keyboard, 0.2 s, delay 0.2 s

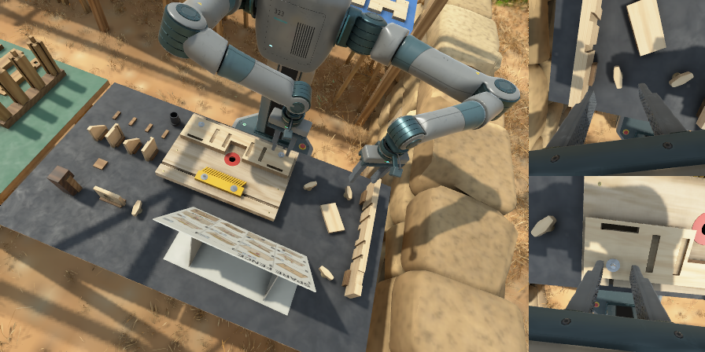R 168 837 570, -1 100 0, -93 0 38, 42. L 439 804 452, 0 100 0, -100 0 -3, 67. Base. Camera 1748, 11 87 48, 99 -13 0

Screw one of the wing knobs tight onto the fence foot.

R> a56 r8 w1 e18 L> f13 x29
